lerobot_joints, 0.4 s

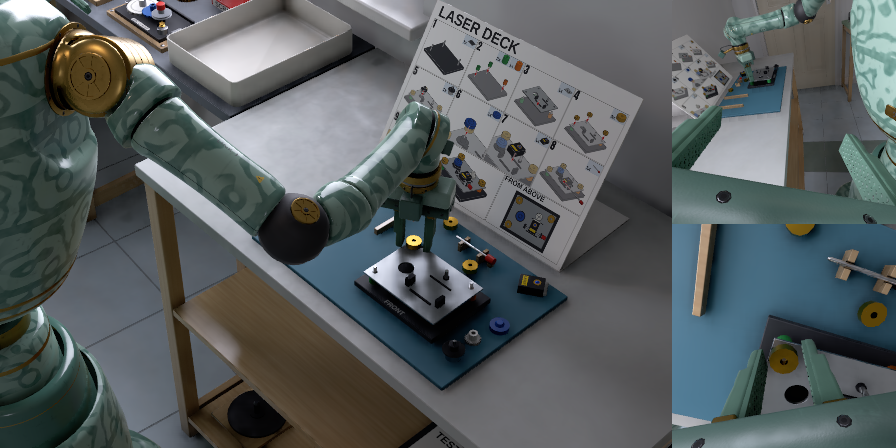R joints -24 59 35 94 99 -109 -159, 288 -613 56, 0 0 -100, 1 -100 0, 33. L joints 48 36 -42 104 -82 89 -116, 391 42 256, -40 -89 -22, -80 45 -39, 110. Torso joints 298. Base. Camera -965 -903 1195, 72 24 -65, 32 -95 0
{"right_j1.pos": -23.7, "right_j2.pos": 58.5, "right_j3.pos": 34.7, "right_j4.pos": 93.6, "right_j5.pos": 98.7, "right_j6.pos": -109.1, "right_j7.pos": -159.4, "right_grip.pos": 30, "left_j1.pos": 48.3, "left_j2.pos": 35.9, "left_j3.pos": -42.2, "left_j4.pos": 104.2, "left_j5.pos": -81.9, "left_j6.pos": 88.9, "left_j7.pos": -116.4, "left_grip.pos": 100, "t1.pos": 298.3, "forward.pos": 0.0, "left.pos": 0.0, "turn_left.pos": 0.0}

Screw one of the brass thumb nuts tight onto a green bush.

{"right_j1.pos": -23.4, "right_j2.pos": 58.4, "right_j3.pos": 34.6, "right_j4.pos": 93.3, "right_j5.pos": 98.7, "right_j6.pos": -109.4, "right_j7.pos": -147.7, "right_grip.pos": 0, "left_j1.pos": 48.3, "left_j2.pos": 35.8, "left_j3.pos": -42.2, "left_j4.pos": 104.1, "left_j5.pos": -81.9, "left_j6.pos": 88.9, "left_j7.pos": -116.5, "left_grip.pos": 100, "t1.pos": 299.0, "forward.pos": 0.0, "left.pos": 0.0, "turn_left.pos": 0.0}
